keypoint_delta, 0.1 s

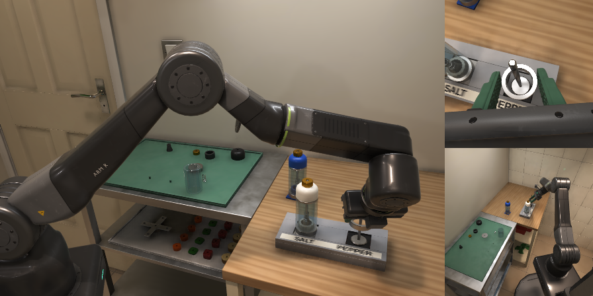R 271 510 682, 4 77 64, 100 0 -7, 48. Base. Camera 603, -3 43 90, 100 7 0

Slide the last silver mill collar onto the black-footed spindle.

R499529500511500500491500501 B500500500
